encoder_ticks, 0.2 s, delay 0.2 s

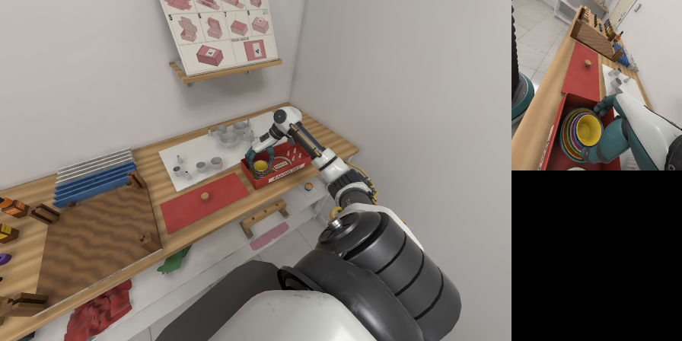R joints 20 52 95 84 -90 -51, 450 -404 80, -2 0 -100, 49 87 -1, 71, tips 15 4 125, 24 90 126, 6 90 125, -10 41 63, -21 39 57. Torso joints 359. Base. Camera 67 -56 608, 51 -43 -75, -63 -78 2
2273,2640,3126,2999,1029,1468,71,15,4,125,24,90,126,6,90,125,-10,41,63,-21,39,57,359,0,0,2048

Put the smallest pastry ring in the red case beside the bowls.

2367,2518,3127,2889,937,1513,71,15,4,125,24,90,126,6,90,125,-10,40,65,-21,39,60,359,0,0,2048
